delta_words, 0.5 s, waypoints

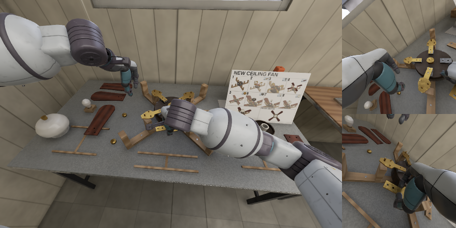R -16 498 357, -1 100 2, -18 -2 98, 10, tips 24 36 134, 27 75 136, 9 56 80. L -175 340 460, 0 100 0, -20 0 -98, 20, tips 22 -30 153, 23 -86 155, 8 -54 93. Base. Camera 615, 0 75 67, 100 0 0

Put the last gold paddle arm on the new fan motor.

R right 49 up 18 away 40 tipnear 2 cw 34 tipright 2 close 10t502515493i502486492m500500500 L right 0 open 1t500500500i500500500m500500500 B500500500
